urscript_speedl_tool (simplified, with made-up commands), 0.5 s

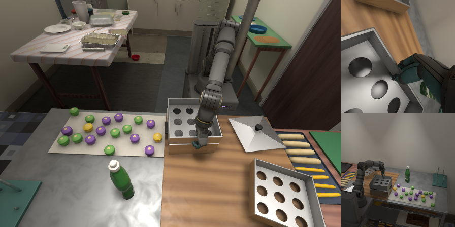R 129 557 367, -23 90 38, 11 41 -91, 0, tips 12 34 104, 20 45 105, 5 44 105. Base. Camera 1554, 3 73 68, 100 -4 0

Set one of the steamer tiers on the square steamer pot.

speedl(in_tool([0.001, -0.004, 0.001, -0.06, 0.00, 0.01]), a=5)
rq_move(255)
set_thumb([0.000, 0.000, 0.000])
set_index([0.000, 0.000, 0.000])
set_middle([0.000, 0.000, 0.000])
set_base([0.000, 0.000, 0.000])
